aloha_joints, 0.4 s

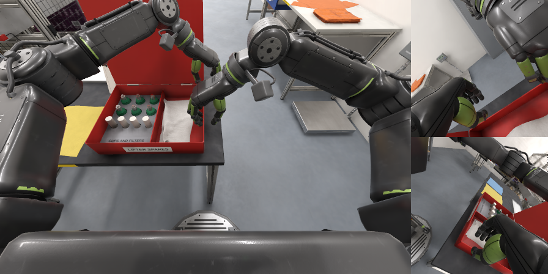R joints 87 34 -71 114 101 -70 -9, 370 -7 155, -1 1 -100, 2 100 1, 22, tips 15 28 124, 21 65 125, 4 65 126, -12 66 122, -27 68 109. L joints 95 20 -83 68 116 -71 -44, 537 -5 154, 0 0 -100, 1 100 0, 22, tips 15 -28 124, 21 -65 126, 4 -66 125, -12 -65 121, -28 -68 109. Torso joints 364. Base. Head 0 55. Camera 96 -4 471, 57 0 -82, 0 -100 0
[1.660, 0.344, -1.454, 1.190, 2.030, -1.247, -0.761, 0.23, 0.015, -0.028, 0.124, 0.021, -0.065, 0.126, 0.004, -0.066, 0.125, -0.012, -0.065, 0.121, -0.028, -0.068, 0.109, 1.523, 0.597, -1.244, 1.988, 1.760, -1.220, -0.152, 0.23, 0.015, 0.028, 0.124, 0.021, 0.065, 0.125, 0.004, 0.065, 0.126, -0.012, 0.066, 0.122, -0.027, 0.068, 0.109, 0.364, 0.000, 0.000, 0.000, 0.000, 0.962]

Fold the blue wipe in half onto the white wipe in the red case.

[1.660, 0.344, -1.453, 1.189, 2.030, -1.247, -0.761, 0.23, 0.015, -0.028, 0.124, 0.021, -0.065, 0.126, 0.004, -0.066, 0.125, -0.012, -0.066, 0.122, -0.027, -0.067, 0.109, 1.524, 0.597, -1.244, 1.987, 1.760, -1.220, -0.152, 0.23, 0.015, 0.028, 0.124, 0.021, 0.066, 0.125, 0.004, 0.065, 0.126, -0.012, 0.066, 0.122, -0.028, 0.067, 0.109, 0.364, 0.000, 0.054, 0.000, 0.002, 0.960]
